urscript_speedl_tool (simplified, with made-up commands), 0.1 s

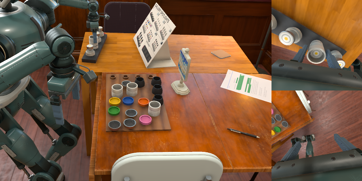R -172 518 628, 1 100 0, -20 0 -98, 110. L -220 748 1594, 0 100 1, 19 0 -98, 61. Base. Camera 838, 3 58 81, 100 -5 0

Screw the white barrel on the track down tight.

right: speedl(in_tool([0.000, 0.000, 0.000, 0.00, 0.00, 0.00]), a=5)
right: rq_move(0)
left: speedl(in_tool([0.000, 0.000, 0.000, 0.01, -0.02, -2.09]), a=5)
left: rq_move(113)
set_base([0.000, 0.000, 0.00])
